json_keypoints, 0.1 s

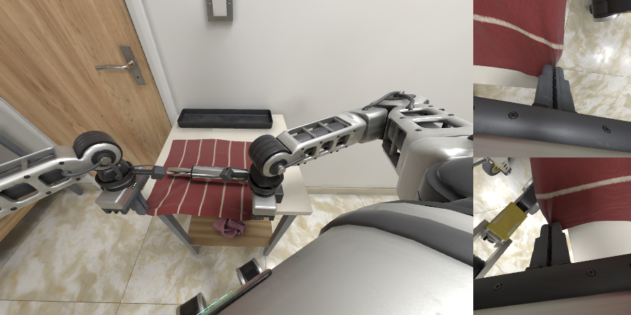R 234 -168 21, -10 6 -99, 85 -50 -12, 2. L 396 107 21, -10 6 -99, -85 51 12, 2. Base. Head -28 48. Camera 110 -37 441, 59 -31 -74, -47 -88 0
{"right": {"points": [246.3, -175.4, 139.8, 224.5, -162.3, 22.0, 243.6, -173.6, 19.4]}, "left": {"points": [407.6, 100.4, 139.8, 386.1, 113.1, 21.9, 405.2, 101.6, 19.3]}, "base": [0.0, 0.0, 0.000], "head": [-0.487, 0.839]}

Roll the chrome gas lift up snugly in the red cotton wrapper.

{"right": {"points": [254.1, -180.0, 158.8, 231.7, -166.5, 41.1, 252.3, -178.7, 38.2]}, "left": {"points": [416.5, 95.5, 161.3, 394.8, 108.4, 43.4, 414.4, 96.7, 40.8]}, "base": [-0.2, -0.1, 0.000]}
